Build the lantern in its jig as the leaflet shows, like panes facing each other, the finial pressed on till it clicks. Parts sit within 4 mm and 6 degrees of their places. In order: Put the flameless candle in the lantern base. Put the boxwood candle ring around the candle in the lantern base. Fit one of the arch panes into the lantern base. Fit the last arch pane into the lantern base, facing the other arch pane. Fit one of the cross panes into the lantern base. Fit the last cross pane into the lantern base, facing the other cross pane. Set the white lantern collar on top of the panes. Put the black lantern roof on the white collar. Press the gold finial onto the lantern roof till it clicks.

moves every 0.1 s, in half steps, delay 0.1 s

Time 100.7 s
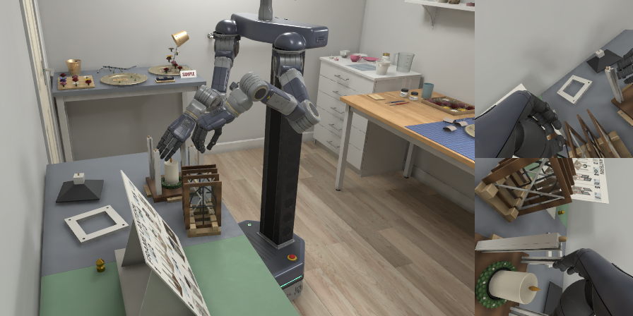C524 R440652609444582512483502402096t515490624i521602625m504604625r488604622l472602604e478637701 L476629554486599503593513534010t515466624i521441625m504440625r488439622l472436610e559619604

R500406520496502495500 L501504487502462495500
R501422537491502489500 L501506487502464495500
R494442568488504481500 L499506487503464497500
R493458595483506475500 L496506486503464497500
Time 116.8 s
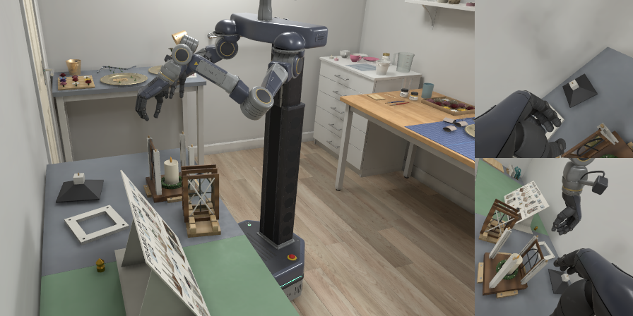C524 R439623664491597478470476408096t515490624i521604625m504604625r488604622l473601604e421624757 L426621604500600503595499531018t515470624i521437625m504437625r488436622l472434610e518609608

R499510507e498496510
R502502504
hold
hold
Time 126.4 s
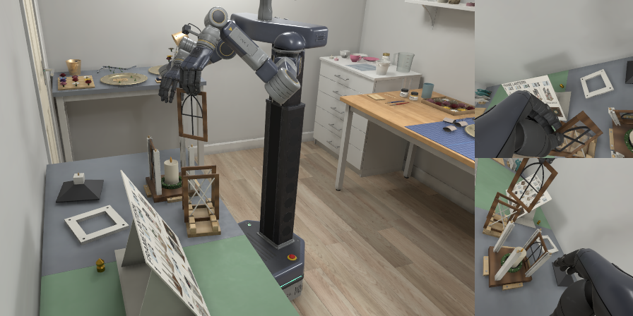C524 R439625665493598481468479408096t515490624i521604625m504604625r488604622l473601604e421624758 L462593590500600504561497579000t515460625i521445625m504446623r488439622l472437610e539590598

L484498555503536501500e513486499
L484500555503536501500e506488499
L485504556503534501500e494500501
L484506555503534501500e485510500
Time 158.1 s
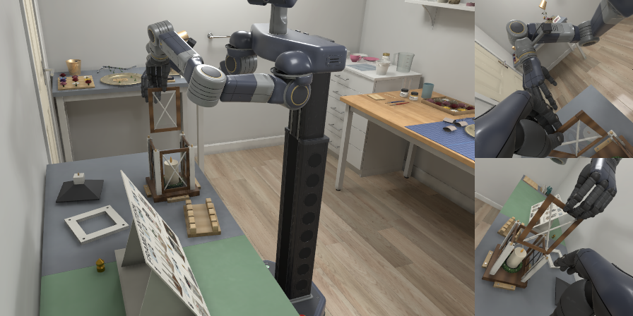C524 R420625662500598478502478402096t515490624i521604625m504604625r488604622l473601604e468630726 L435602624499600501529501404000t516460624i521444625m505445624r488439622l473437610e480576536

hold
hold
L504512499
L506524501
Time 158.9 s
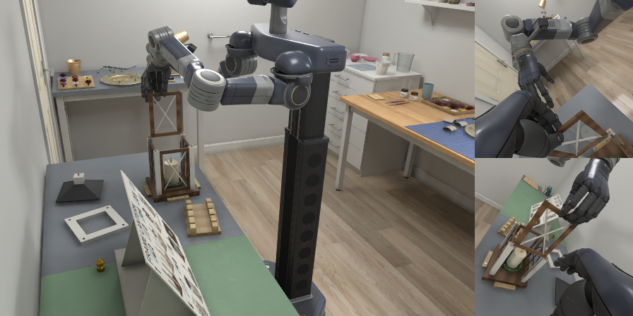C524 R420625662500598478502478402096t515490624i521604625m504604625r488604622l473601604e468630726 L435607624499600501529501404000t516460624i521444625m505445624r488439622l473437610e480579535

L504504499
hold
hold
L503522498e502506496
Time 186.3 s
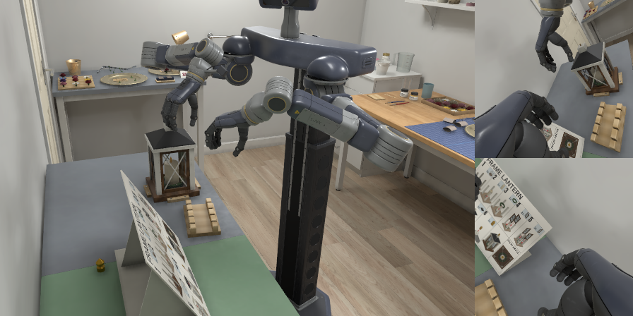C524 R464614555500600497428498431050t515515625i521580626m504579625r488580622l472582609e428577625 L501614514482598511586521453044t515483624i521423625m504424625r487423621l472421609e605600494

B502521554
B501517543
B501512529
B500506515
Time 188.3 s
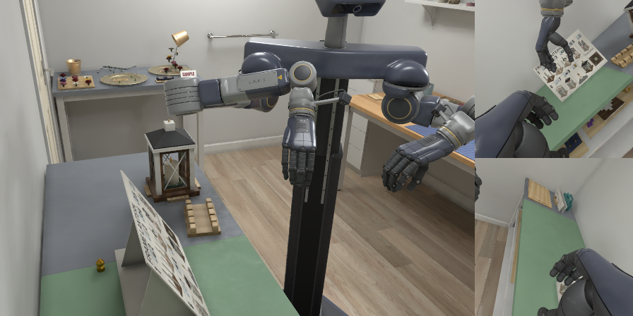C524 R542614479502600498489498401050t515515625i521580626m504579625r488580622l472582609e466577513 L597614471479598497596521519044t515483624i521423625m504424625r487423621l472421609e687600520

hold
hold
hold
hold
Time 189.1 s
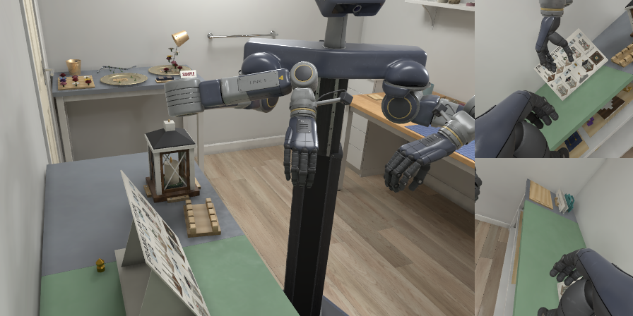C524 R542614480502600498488498401050t515515625i521580626m504579625r488580622l472582609e466577513 L596614472479598497596521519044t515483624i521423625m504424625r487423621l472421609e687600520

B503494500
B508485500
B512480500
B509484500
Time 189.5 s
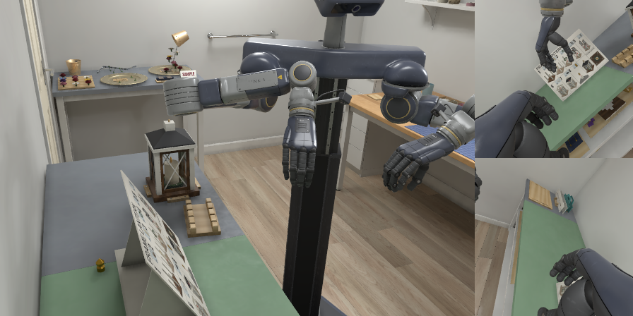C524 R539613479502600497489498401050t515515625i521580626m504579625r488580622l472582609e460577511 L593614471479598497596521519044t515483624i521423625m504424625r487423621l472421609e681600517

hold
hold
hold
hold
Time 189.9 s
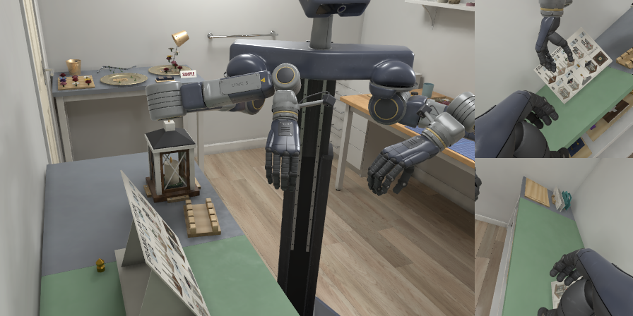C524 R533614477503600498488498401050t515515625i521580626m504579625r488580622l472582609e459577510 L587614469480598497596520519044t515483624i521423625m504424625r487423621l472421609e679600517

hold
hold
hold
hold
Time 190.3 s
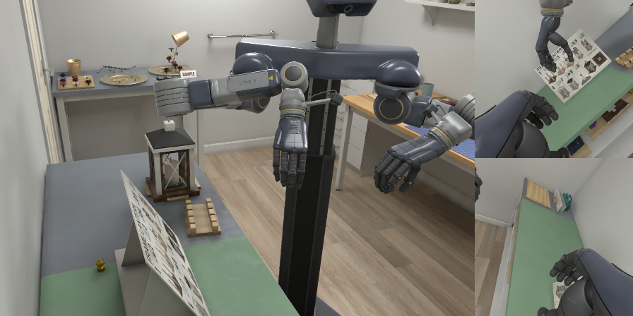C524 R534614477502600498488498401050t515515625i521580626m504579625r488580622l472582609e459577511 L589614469479598497596521519044t515483624i521423625m504424625r487423621l472421609e679600517

hold
hold
R483480504500498500500t500505500i500495500m500495500r500495500l500495500
R457466504500494500500
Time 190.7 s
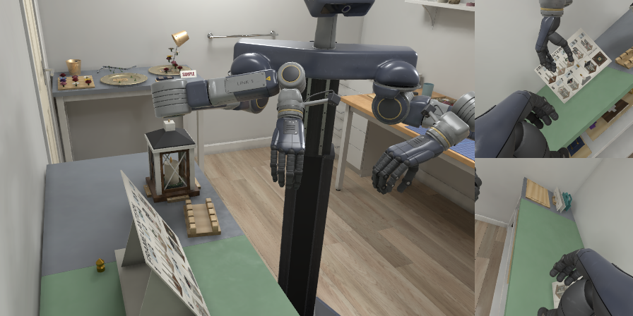C524 R534613478502600498489498401050t515515625i521580626m504579625r488580622l472582609e457577512 L589614469479598497596521519044t515483624i521423625m504424625r487423621l472421609e679600517

R427468509500492500500t500503500i500498500m500499500
R405476516498490499500t500513498i500493499m500496499
R396484516497490501500t500501500i500499500m500499500e428544598
R394492516499488502500e438552605
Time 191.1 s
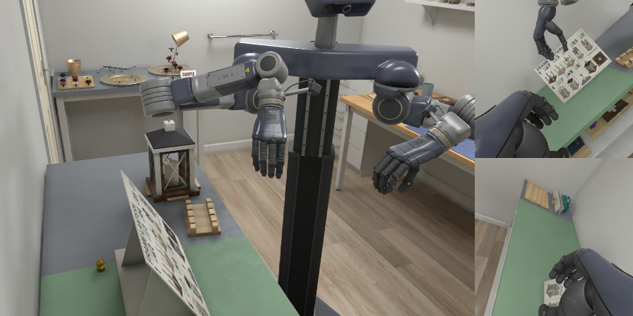C524 R517607479503600497495497400035t515524624i521573625m504574625r488575622l472577609e443583529 L588614469479598497596521519044t515483624i521423625m504424625r487423621l472421609e679600517

R394496516499488502500i500502500e453556606
R395498514499490502500e466558601
R395500514500490500500e480558593
R395500514500488500500e490554582
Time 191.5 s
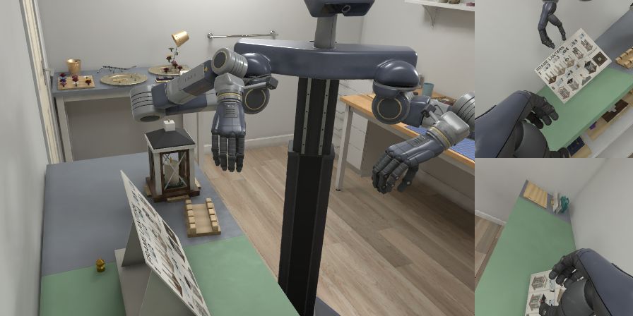C524 R494606482502600497503497400039t515520625i521574625m504574625r488575622l472577609e435596551 L588613469479598497596521519044t515483624i521423625m504424625r487423621l472421609e679600517

R395500514497488501500e498548575
R394500516497490501500
R394498516499490502500
R395498514499488504500
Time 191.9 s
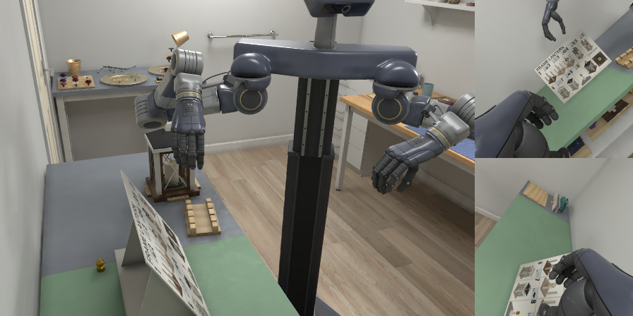C524 R470606485503600496511495401039t515520625i521574625m504574625r488575622l472577609e435606566 L588614469480598497596521519044t515483624i521423625m504424625r487423621l472421609e679600517

R395500514499488502500e504514532
R395500514499490502500e503504525
R397500514499490502500e501498513
R397502514499488502500e500496506
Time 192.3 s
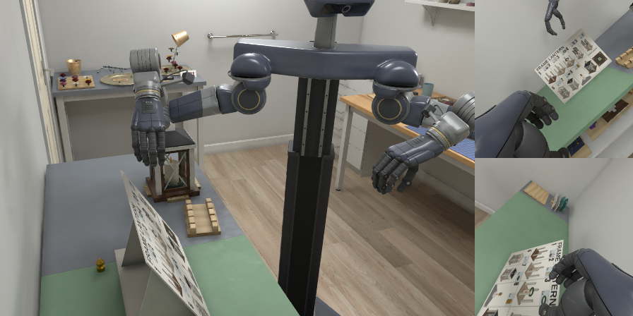C524 R447606487502600495519495402039t515520625i521574625m504574625r488575622l472577609e436608572 L588613469480598497596521519044t515483624i521423625m504424625r487423621l472421609e679600517

R397508514499488504500e499494504
R400518513499490504500e498494499
R409536513499490502500e501502498
R418554512497488501500
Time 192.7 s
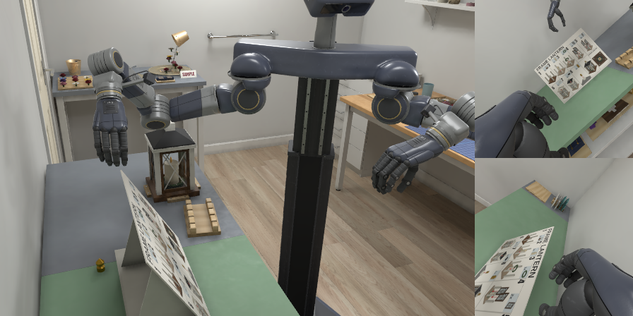C524 R424610490502600495528494404039t515520625i521574625m504574625r488575622l472577609e436608572 L588614469480598497596521519044t515483624i521423625m504424625r487423621l472421609e679600517

R431572511497488501500
R449586508499490502500
R465596505499490504500
R479600504499490504500e513538501
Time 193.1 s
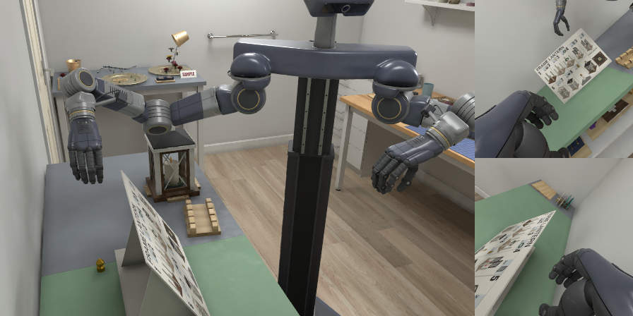C524 R410627492503600494536493407039t515520625i521574625m504574625r488575622l472577609e438615571 L588614469480598497596521519044t515483624i521423625m504424625r487423621l472421609e679600517

R490602504499490502500e514538502
R494602504499490502500e518540499
R499604502499488502500e519540495
R502604501497488501500e518538492
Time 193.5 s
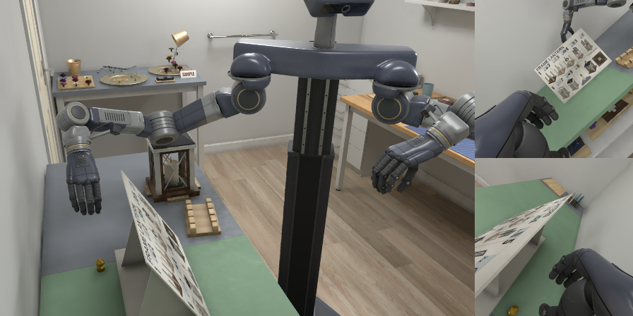C524 R408650492502600493543493410039t515520625i521574625m504574625r488575622l472577609e442624571 L588613469480598497596521519044t515483624i521423625m504424625r487423621l472421609e679600517

R502604501497490501500e519534490
R501600503499490502500
R503582503499492502500
R503562503
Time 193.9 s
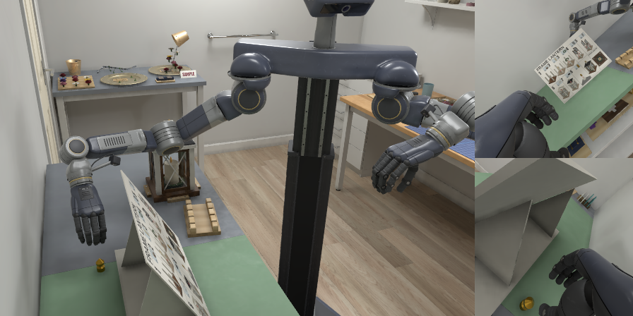C524 R408673492502600493551493414039t515520625i521574625m504574625r488575622l472577609e446630568 L588613469480598497596521519044t515483624i521423625m504424625r487423621l472421609e679600517

R501532503
hold
R502498501500498500500
hold
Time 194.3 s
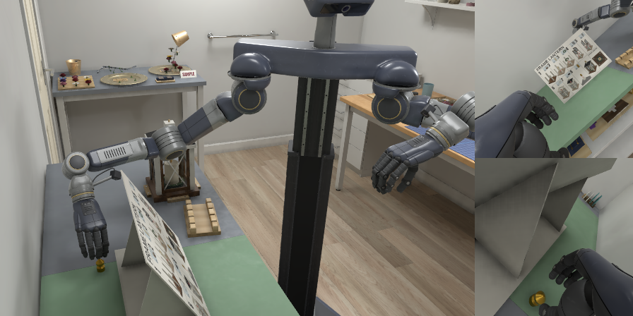C524 R408679492502600492551492414039t515520625i521574625m504574625r488575622l472577609e447631567 L588614469480598497596521519044t515483624i521423625m504424625r487423621l472421609e679600517

hold
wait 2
R501496503
R502496501
hold
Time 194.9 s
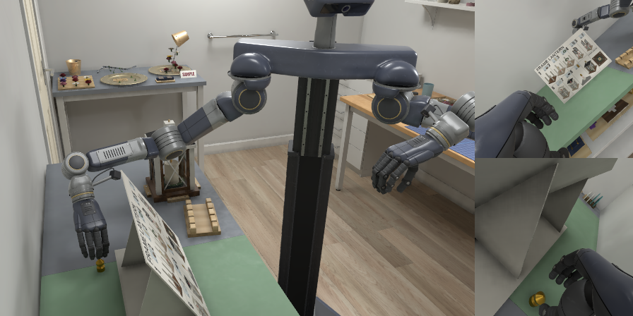C524 R408679492502600492552492415039t515520625i521574625m504574625r488575622l472577609e446631567 L588614469480598497596521519044t515483624i521423625m504424625r487423621l472421609e679600517

hold
hold
R499516502
R497536501499502502500
R498542499
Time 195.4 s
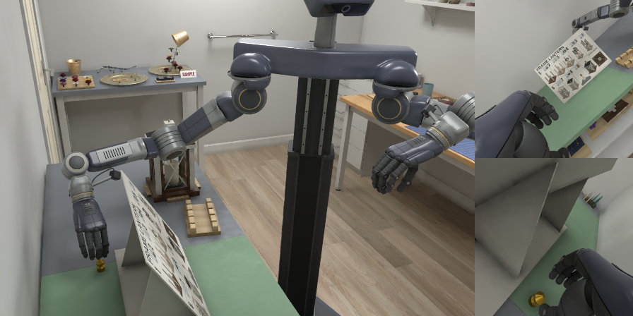C524 R407681492502600492552493415039t515520625i521574625m504574625r488575622l472577609e447632566 L588614469480598497596521519044t515483624i521423625m504424625r487423621l472421609e679600517

R500538500
R499534502500500500500
R501530503
R502516501
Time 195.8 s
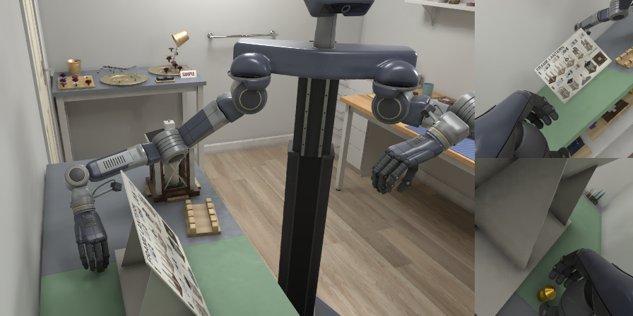C524 R407690492502600492551493414039t515520625i521574625m504574625r488575622l472577609e448634564 L588614469480598497596521519044t515483624i521423625m504424625r487423621l472421609e679600517

R502504501
hold
hold
Rt500509500i500492500m500491500r500491500l500492500
Rt500513500i500488500m500488500r500487500l500488500
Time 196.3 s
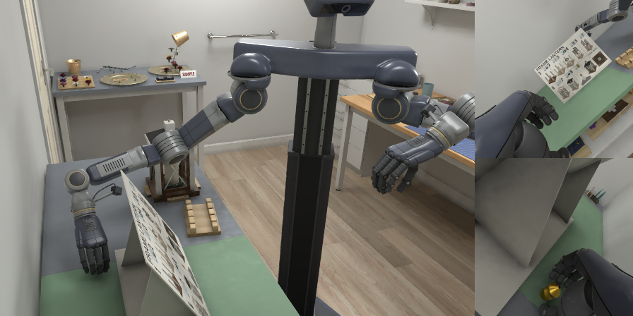C524 R407691491502600492551493414036t515521625i521573625m504573626r488573622l472575609e448634563 L588614469480598497596521519044t515483624i521423625m504424625r487423621l472421609e679600517

Rt500513500i500488500m500487500r500487500l500488500
Rt500506499i500494500m500498499r500494499
Rt500509497i500496499m500497499r500495499l501494500
Rt502519493i500491497m500495498r500496500
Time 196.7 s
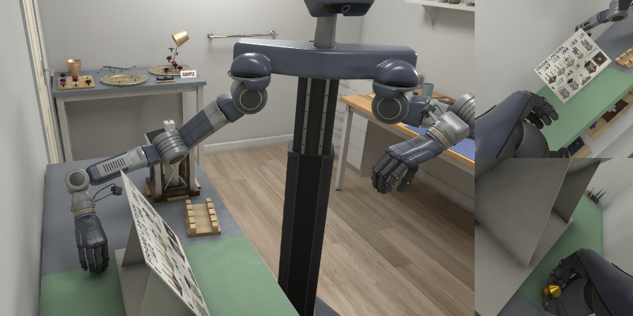C524 R407691491502600492551493414015t515533624i521563626m504563625r488561621l472563609e448634563 L588614469480598497596521519044t515483624i521423625m504424625r487423621l472421609e679600517

Rt503528488i499485494m500491497
Rt503525489i499485494
Rt503524490i499484494m501492497l500499500
Rt503524490i499483494m501491497
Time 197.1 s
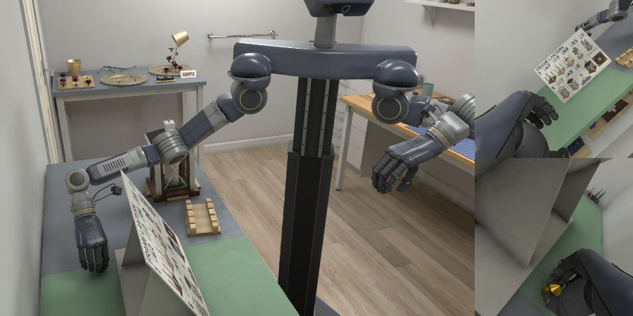C524 R407691491502600492551493414009t516537623i521562625m504561625r488557622l473560609e448634563 L588614469480598497596521519044t515483624i521423625m504424625r487423621l472421609e679600517

Rt503524489m501491496
Rt503525489
Rt503525488i499482493
R501490503t503526488m501490496
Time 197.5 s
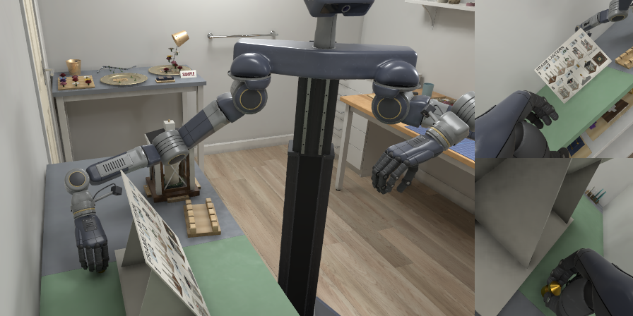C524 R407691491502600492551493414009t516537623i521562625m504561625r488557622l473559609e448634563 L588614469480598497596521519044t515483624i521423625m504424625r487423621l472421609e679600517

R501472503e494490510
R501456503
R501450503
R501462503
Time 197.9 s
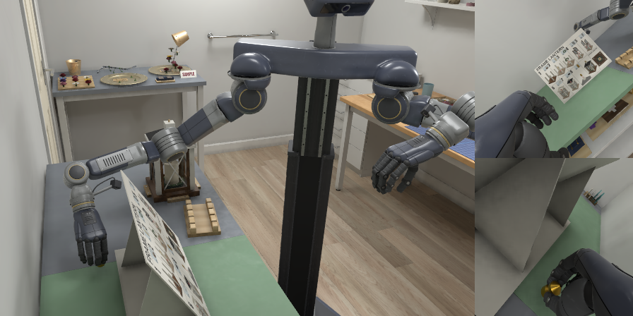C524 R407684492501600492551493414009t516537623i520562625m504561625r488557622l473559609e447632566 L588614469480598497596521519044t515483624i521423625m504424625r487423621l472421609e679600517

R502482501
hold
R502498501t502525489m500490495
hold
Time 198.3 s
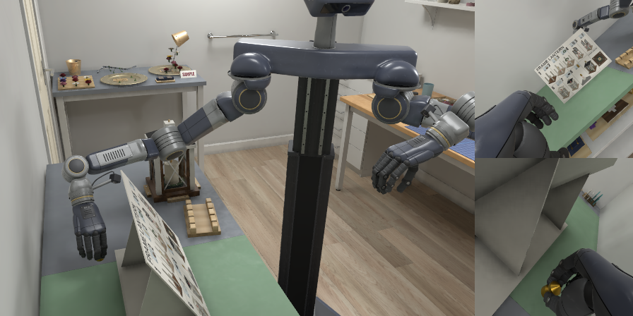C524 R407681491502600492551493414009t516537623i520562625m504561625r488557622l473559609e447631566 L588614469480598497596521519044t515483624i521423625m504424625r487423621l472421609e679600517

R501486503
R501464503
R501442503
R501426503
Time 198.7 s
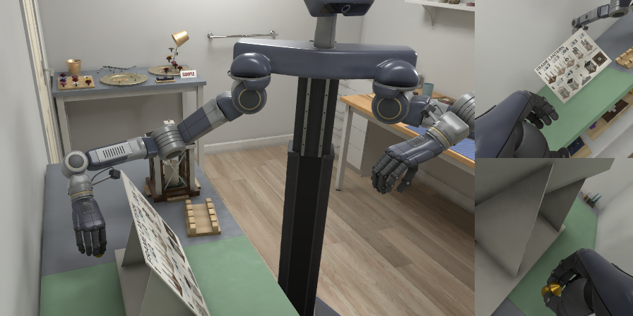C524 R407675492501600492551493414009t516537623i520562625m503561625r488557622l473559609e446630567 L588614469480598497596521519044t515483624i521423625m504424625r487423621l472421609e679600517

R502414501e482470508
R502406501e478464506
R501404503e480462503
R501402503e479460498
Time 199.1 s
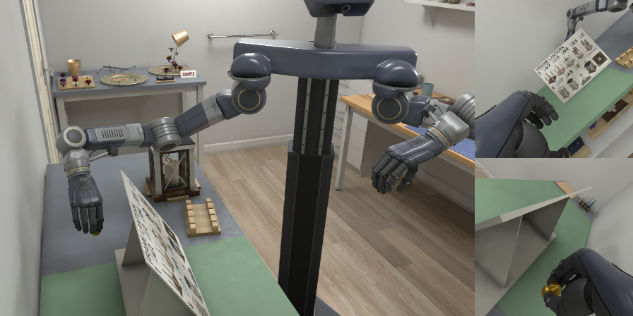C524 R407655492501600492551493414009t516537623i520562625m503561625r488557622l473559609e442623569 L588614469480598497596521519044t515483624i521423625m504424625r487423621l472421609e679600517

R502402501e481456494
R502404501e481454493
R502404501t501524489i500481493m502489495e480450490
R501404503
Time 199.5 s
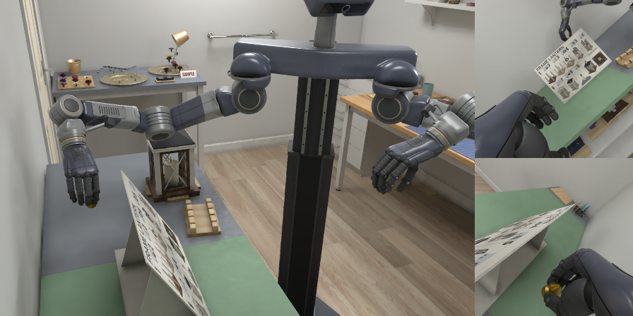C524 R407634491501600492551493414009t515537623i520562625m503561625r488557622l473559609e437613568 L588614469480598497596521519044t515483624i521423625m504424625r487423621l472421609e679600517

R501414503
R504432501
R504458501t501521491i499484494m500490495
R501482503t500515495i499487496m500491496
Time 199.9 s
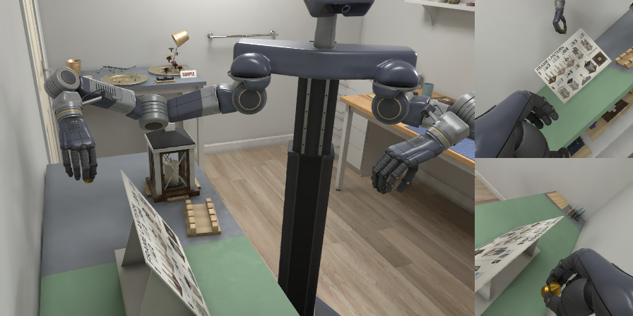C524 R407619492502600492551493414009t515537623i521561625m504561625r488557622l473559609e435605566 L588614469480598497596521519044t515483624i521423625m504424625r487423621l472421609e679600517

hold
Rt501516494
Rt502518493i499489495m501492496
hold
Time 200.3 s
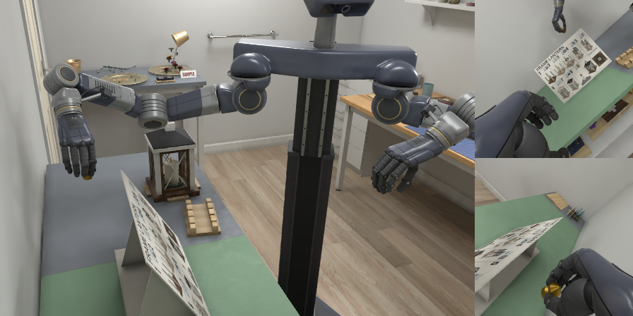C524 R407619492502600492551493414010t514535624i521560625m504560625r488557622l473559609e435605565 L588614469480598497596521519044t515483624i521423625m504424625r487423621l472421609e679600517

hold
R504500501
hold
hold
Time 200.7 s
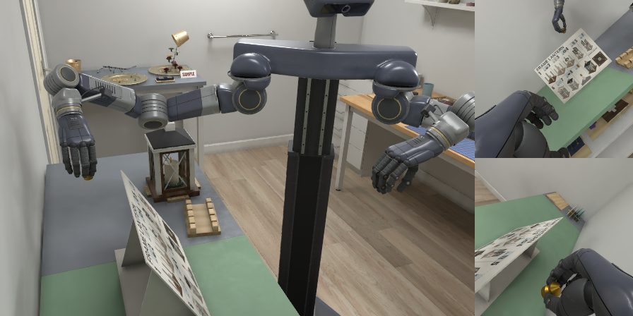C524 R407619492502600492551493414010t515536623i521561624m504561625r488557622l473559609e435605566 L588614469480598497596521519044t515483624i521423625m504424625r487423621l472421609e679600517

R501498503
hold
Rt502517494i499488496 B499500499
B495501492
B486503480
B475506465
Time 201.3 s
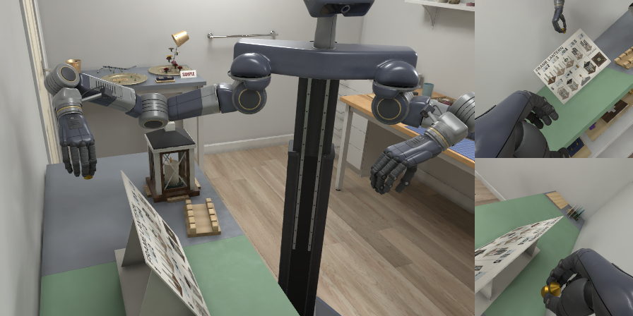C524 R405619497501600493549493413010t515536623i521561625m504561625r488557622l473559609e436605572 L586614470480598498597520516044t515483624i521423625m504424625r487423621l472421609e679600516

B465509452
B457512442
B452514434
B449515430
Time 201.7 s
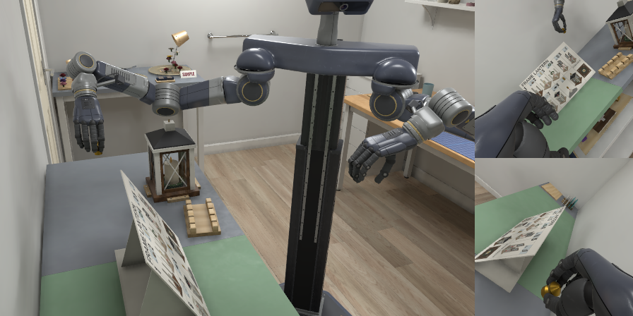C524 R402619544500600492533492406010t515536623i521561625m504561625r488557622l473559609e445605611 L576613486480598501598520500044t515483624i521423625m504424625r487423621l472421609e675600515

B449515428
B450514430
B454513434
B459511442
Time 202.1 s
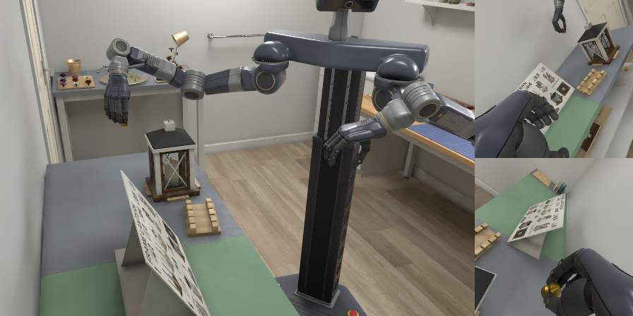C524 R409619599498600492512492401010t515536623i521561625m504561625r488557622l473559609e465605655 L566613506480598505596521479044t515483624i521423625m504424625r487423621l472421609e669600512

B466509453
B475507466
B485504479
hold
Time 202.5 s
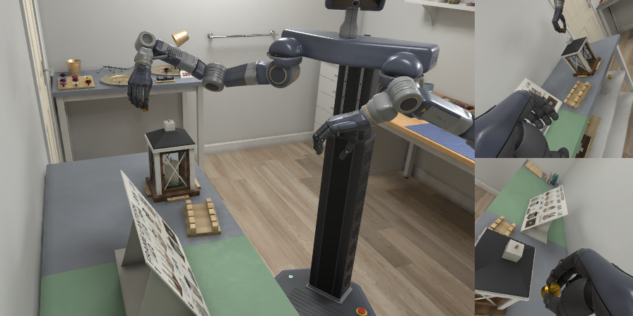C524 R419618627497600492501492400010t515536623i521561625m504561625r488557622l473559609e479605676 L564613517481598507593521468044t515483624i521423625m504424625r487423621l472421609e666600512

Rt503516494m500491495
hold
hold
hold
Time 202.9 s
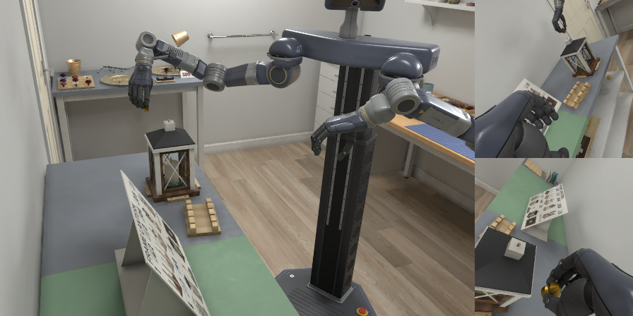C524 R417619626498600493501493400010t516536623i521561625m503560624r488557622l473559609e479605676 L562614516481598508593520468044t515483624i521423625m504424625r487423621l472421609e666600512

hold
hold
hold
hold
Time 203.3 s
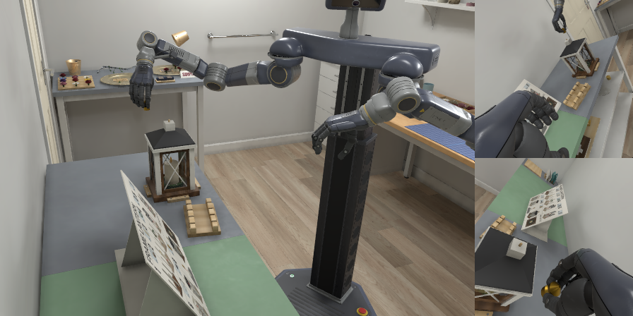C524 R418619627497600492501492400010t516536623i521561625m503560624r488557622l473559609e479605677 L563613517481598508593521468044t515483624i521423625m504424625r487423621l472421609e666600512

Rt501516494
R510496497500502500500 L495500507
R532490483498506502500 L469502523500502500500
R552484468498510502500 L441506539500504500500
